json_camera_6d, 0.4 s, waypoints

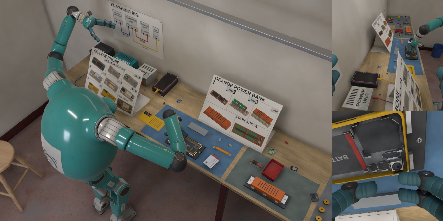R 85 127 1971, 29 42 86, -69 -53 50, 23, tips 0 -21 130, 12 20 130, -12 19 130. L -353 -455 1989, 84 53 -11, -50 69 -53, 126, tips 0 75 145, 12 -74 147, -12 -74 147. Base. Camera 1609, -3 -66 -75
{"right": {"position": [0.085, 0.127, 1.971], "rotation": [-0.662, 0.737, -0.137, -0.689, -0.527, 0.497], "gripper": 0.023, "thumb": [0.000, -0.021, 0.130], "index": [0.012, 0.020, 0.130], "middle": [-0.012, 0.019, 0.130]}, "left": {"position": [-0.353, -0.455, 1.989], "rotation": [0.207, -0.496, -0.843, -0.500, 0.687, -0.527], "gripper": 0.126, "thumb": [0.000, 0.075, 0.145], "index": [0.012, -0.074, 0.147], "middle": [-0.012, -0.074, 0.147]}, "base": [0.000, 0.000, 0.000]}

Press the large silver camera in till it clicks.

{"right": {"position": [0.089, 0.137, 1.982], "rotation": [-0.650, 0.752, -0.108, -0.691, -0.526, 0.495], "gripper": 0.023, "thumb": [0.000, -0.021, 0.130], "index": [0.012, 0.020, 0.130], "middle": [-0.012, 0.019, 0.131]}, "left": {"position": [-0.352, -0.455, 1.989], "rotation": [0.208, -0.496, -0.843, -0.500, 0.687, -0.527], "gripper": 0.126, "thumb": [0.000, 0.075, 0.145], "index": [0.012, -0.074, 0.147], "middle": [-0.012, -0.074, 0.147]}, "base": [0.000, 0.000, 0.000]}
